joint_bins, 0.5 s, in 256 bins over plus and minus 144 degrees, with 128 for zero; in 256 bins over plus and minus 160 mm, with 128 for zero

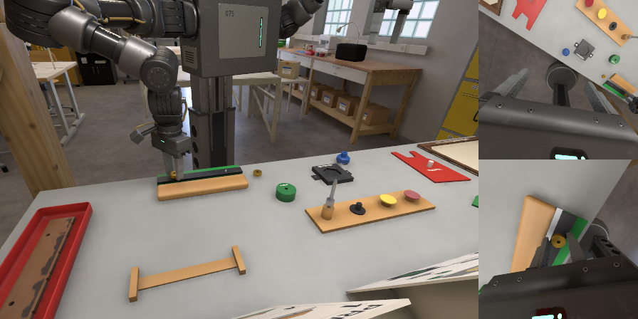R joints 95 63 -124 129 -65 -16 -135, 349 -391 38, 0 0 -100, -96 -29 0, 34. L joints 131 17 -114 86 -84 39 152, 546 185 385, 0 0 -100, 0 -100 0, 110. Torso joints 797. Camera 930 -590 414, -70 52 -49, 58 81 3

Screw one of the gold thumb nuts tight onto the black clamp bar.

128 128 128 128 128 128 130 0 128 128 128 128 128 128 128 255 128
